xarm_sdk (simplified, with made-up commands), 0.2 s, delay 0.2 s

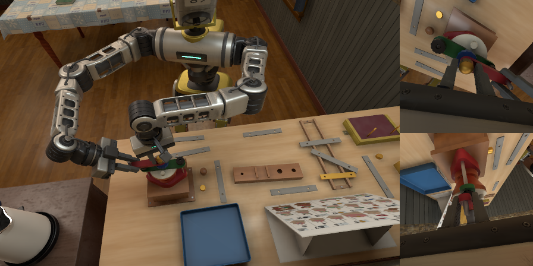R 527 -92 216, -25 66 -71, -93 -36 0, 22. L 495 -15 234, 0 0 -100, 57 -82 0, 31. Base. Camera 776 206 827, -55 -16 -82, -22 97 -4
right.set_servo_cartesian([527.1, -92.3, 215.7, -179.8, 44.8, -68.7])
right.set_gripper_position(173)
left.set_servo_cartesian([495.3, -14.7, 234.3, -180.0, 0.2, 34.7])
left.set_gripper_position(242)
base.move(0.0, 0.0, 0.0)

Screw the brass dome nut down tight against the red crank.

right.set_servo_cartesian([527.1, -92.2, 215.7, -179.8, 44.8, -68.7])
left.set_servo_cartesian([495.7, -14.0, 234.3, -180.0, 0.2, 67.9])
base.move(-0.1, 0.1, 0.0)
